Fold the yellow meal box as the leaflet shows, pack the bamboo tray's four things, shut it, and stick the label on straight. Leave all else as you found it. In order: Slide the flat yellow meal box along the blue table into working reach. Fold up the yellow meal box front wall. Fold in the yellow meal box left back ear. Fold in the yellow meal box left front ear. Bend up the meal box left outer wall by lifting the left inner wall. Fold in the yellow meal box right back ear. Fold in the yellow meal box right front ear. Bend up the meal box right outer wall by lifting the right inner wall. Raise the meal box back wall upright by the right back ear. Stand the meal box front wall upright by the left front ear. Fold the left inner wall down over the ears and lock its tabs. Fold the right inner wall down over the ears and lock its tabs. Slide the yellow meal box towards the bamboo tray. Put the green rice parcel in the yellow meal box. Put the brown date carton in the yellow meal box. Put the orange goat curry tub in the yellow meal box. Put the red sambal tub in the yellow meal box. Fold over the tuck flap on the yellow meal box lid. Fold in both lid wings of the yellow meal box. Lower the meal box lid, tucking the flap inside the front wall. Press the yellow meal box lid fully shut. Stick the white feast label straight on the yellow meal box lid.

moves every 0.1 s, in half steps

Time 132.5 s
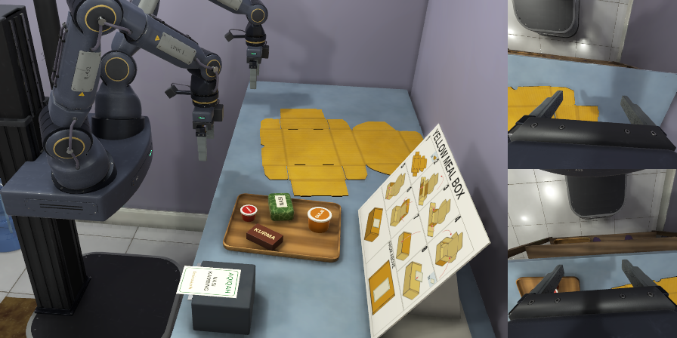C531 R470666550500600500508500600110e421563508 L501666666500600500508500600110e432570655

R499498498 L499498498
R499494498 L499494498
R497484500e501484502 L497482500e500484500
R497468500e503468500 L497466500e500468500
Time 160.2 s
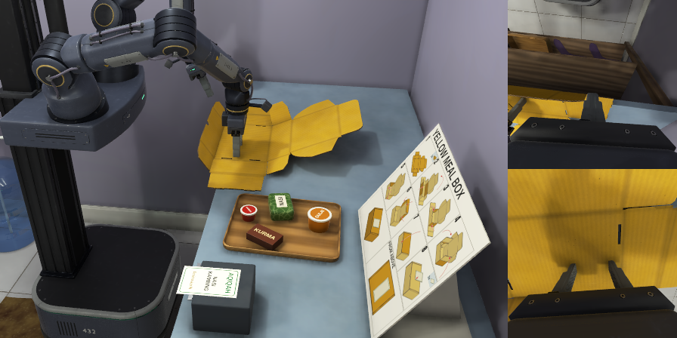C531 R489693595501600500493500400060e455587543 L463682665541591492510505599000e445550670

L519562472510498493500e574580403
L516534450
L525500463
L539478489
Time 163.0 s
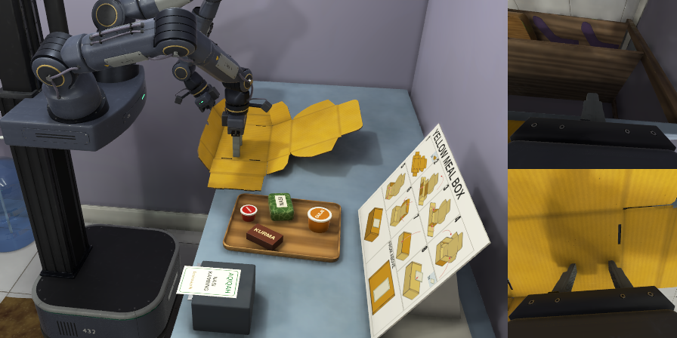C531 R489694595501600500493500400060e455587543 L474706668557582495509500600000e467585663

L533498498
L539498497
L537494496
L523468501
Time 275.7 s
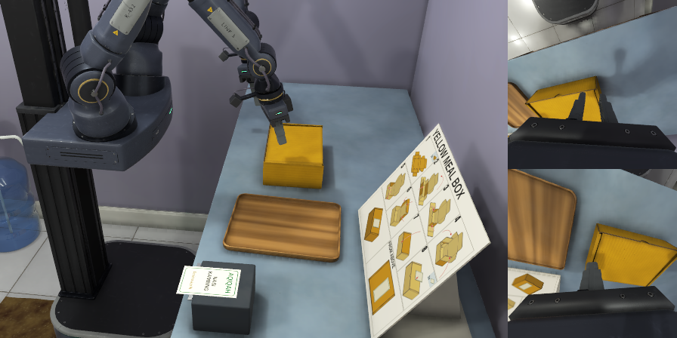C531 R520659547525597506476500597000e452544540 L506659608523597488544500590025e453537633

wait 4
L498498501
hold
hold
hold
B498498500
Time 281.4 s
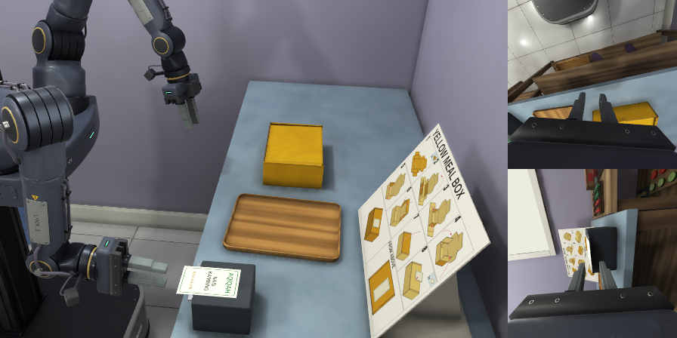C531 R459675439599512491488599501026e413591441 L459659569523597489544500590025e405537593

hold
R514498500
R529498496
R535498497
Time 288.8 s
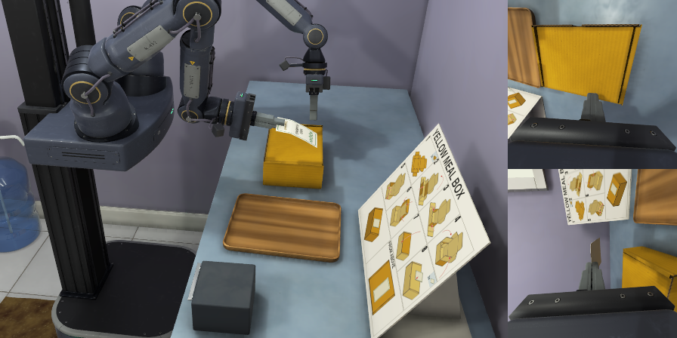C531 R520645545598516490484599501000e471564525 L544664590502595470511530595000e482563630

R500514600
R499524599501498502500e528538571 L498496501499500498500
R500546583e534558564
R501564563500500503500e533570557
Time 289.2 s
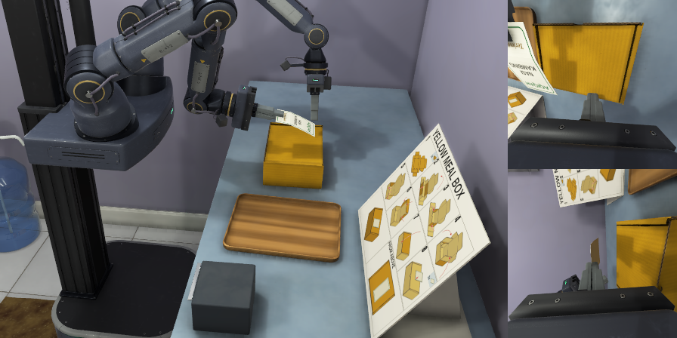C531 R521652569598517491483599502000e477572541 L544664590502595469511531595000e482563630

R498568536501500512500e524554530 L497500500
R496564512502500520500e514530502
R496556498503500522500e508516487
R496548498501498519500e506514488
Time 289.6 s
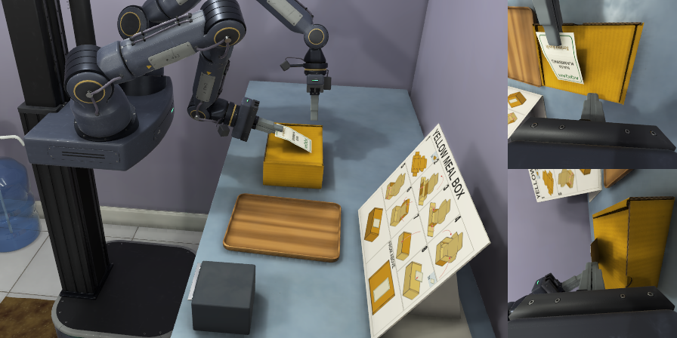C531 R521666573595529491471596503000e481581544 L544664590502595469511531595000e482563630

R497534500501498512500
R497524500501500504500
R497514500
hold
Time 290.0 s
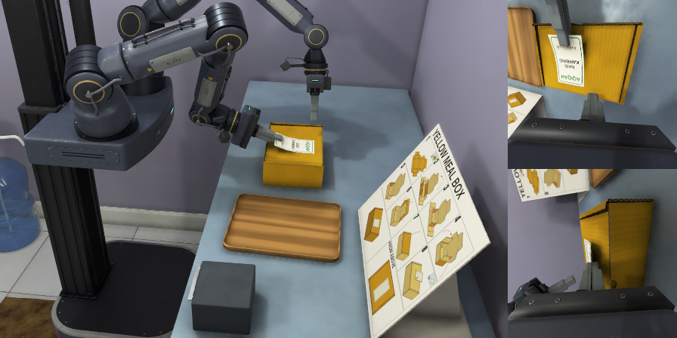C531 R520672573594534491466594503000e482584544 L544664590502595469511531595000e482563630

hold
hold
hold
L491504474513498501500
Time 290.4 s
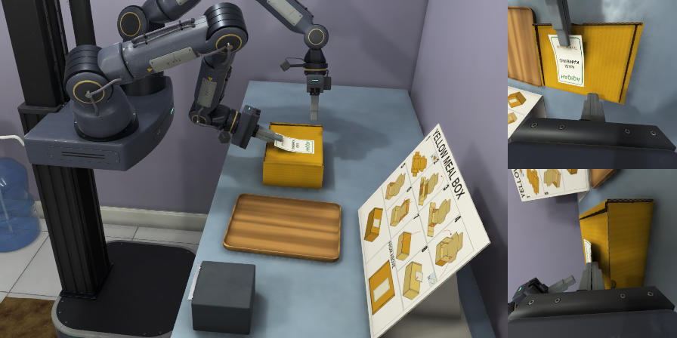C531 R520672573594534491466594503000e482584544 L544664590502595469511531595000e482563630

L485510447526498501500
L481514435530500501500
L480514438531500502500
L483516448527500503500
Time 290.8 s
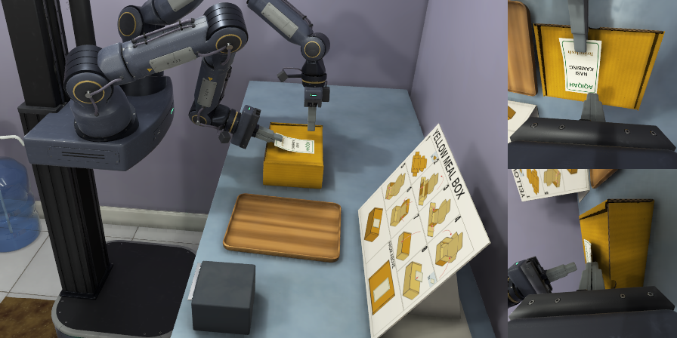C531 R520672573594534491466594503000e482584544 L541667578501599489510511599000e480566611

L486522456523500501500
L491532474514500500500
L496536491
L497526500
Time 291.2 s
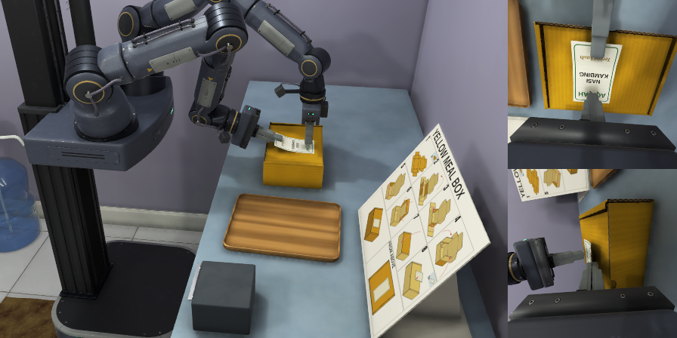C531 R520672573594534491466594503000e482584544 L539672571500600501510499600000e479574601

L498514501
L497508500
L497508500
hold
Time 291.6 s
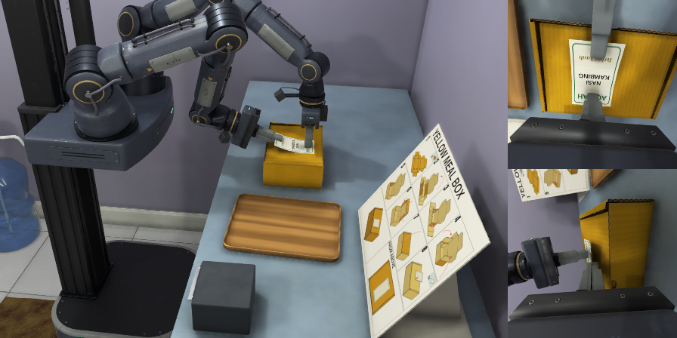C531 R520672573594534491466594503000e482584544 L539675571501600500510500600000e479574601

hold
R497498500500500500510
R498498501500500500508
hold
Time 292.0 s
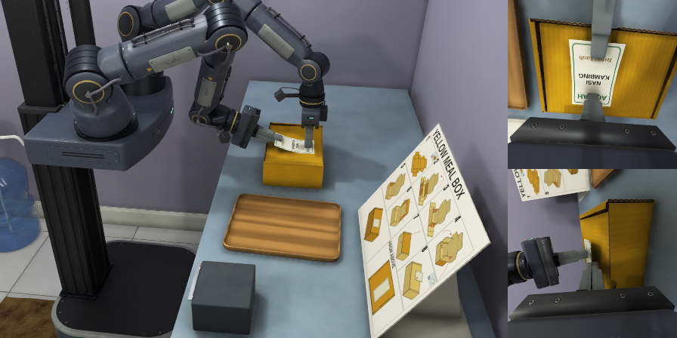C531 R520672573594534491466594503000e482584544 L539675571501600500510500600000e479575601

hold
hold
hold
R484496502501500504500
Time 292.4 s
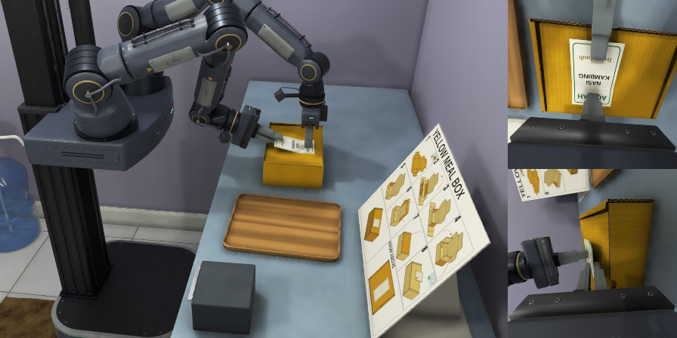C531 R520672573594534491466594503006e482584544 L539675571501600500510499600000e479575601

R460490502501500512500
R455480488502500516500
R471470459500500514500e479448446
R488464435501500512500e470438423 L497502500
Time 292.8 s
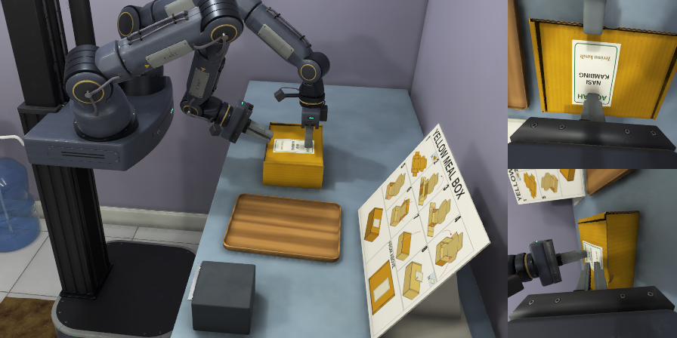C531 R513669572590542492458591504006e479576539 L539675571501600500510500600000e479575601

R493462431502500513500e459432421 L497490500
R491460433502500513500e448430424 L477486502
R490460434501500512500e441432427 L443490506
R491460433501500512500e430434432 L439500507
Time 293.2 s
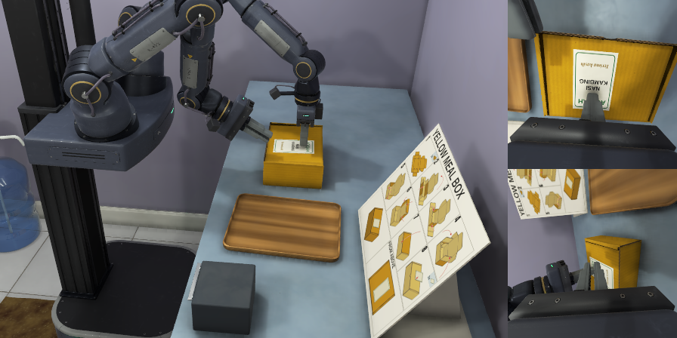C531 R512660554585552492449586505006e468561522 L534674572500600500510500600000e476569601

R492460434501500512500e422436438 L466506504
R494470450500500510500e434452456 L491510501
R497486478 L500512500
L500510503
